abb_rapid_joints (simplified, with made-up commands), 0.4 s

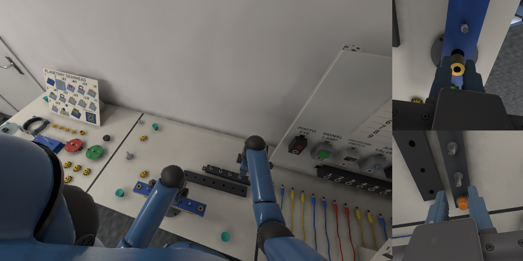R joints -18 21 77 0 -98 -72, 539 -70 108, 0 0 -100, 100 0 0, 30. L joints -11 -19 128 0 -109 -79, 304 172 142, 1 0 -100, -100 0 -1, 19. Torso joints 838. Base. Camera 100 24 908, 59 20 -78, 32 -95 0
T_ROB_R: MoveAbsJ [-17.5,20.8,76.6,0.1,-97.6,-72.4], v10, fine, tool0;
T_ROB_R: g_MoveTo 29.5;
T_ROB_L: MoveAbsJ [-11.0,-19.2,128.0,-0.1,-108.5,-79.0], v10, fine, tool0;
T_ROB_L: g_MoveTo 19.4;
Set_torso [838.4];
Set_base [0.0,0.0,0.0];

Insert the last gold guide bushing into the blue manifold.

T_ROB_R: MoveAbsJ [-17.6,20.7,76.8,0.1,-97.6,-72.4], v10, fine, tool0;
T_ROB_L: MoveAbsJ [-11.1,-19.5,127.5,0.0,-107.7,-78.8], v20, fine, tool0;
T_ROB_L: g_MoveTo 9.3;
Set_base [0.1,-0.1,0.0];
